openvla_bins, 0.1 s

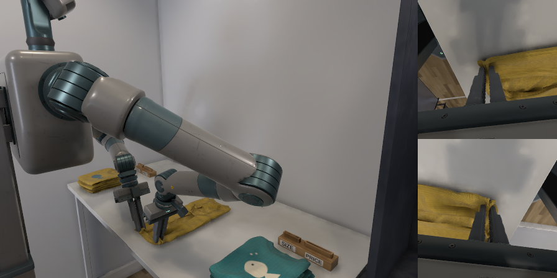R -184 358 974, -22 86 47, -74 17 -65, 9. L -266 345 1045, 26 96 -5, 75 -16 65, 8. Base. Camera 582, -2 -97 -22

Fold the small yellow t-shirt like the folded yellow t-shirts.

129 122 127 127 128 129 12 128 122 127 127 128 129 14 128 128 128
